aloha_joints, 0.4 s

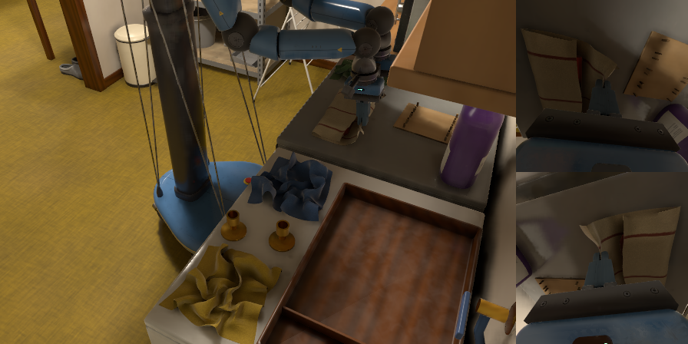R joints -16 20 76 -2 -89 -74, 576 -86 912, 14 0 -99, -99 1 -14, 2. L joints -19 22 75 -3 -89 -71, 574 52 917, 14 0 -99, 99 -1 14, 2. Torso joints 796. Base. Camera 757 -1108 1610, -33 66 -67, 89 45 0
[-0.340, 0.384, 1.303, -0.046, -1.554, -1.248, 0.02, -0.274, 0.356, 1.331, -0.042, -1.548, -1.286, 0.02, 0.796, 0.000, 0.000, 0.000]

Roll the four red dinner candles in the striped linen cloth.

[-0.376, 0.250, 1.531, -0.085, -1.557, -1.218, 0.03, -0.303, 0.230, 1.532, -0.076, -1.533, -1.260, 0.03, 0.796, 0.000, 0.000, 0.000]
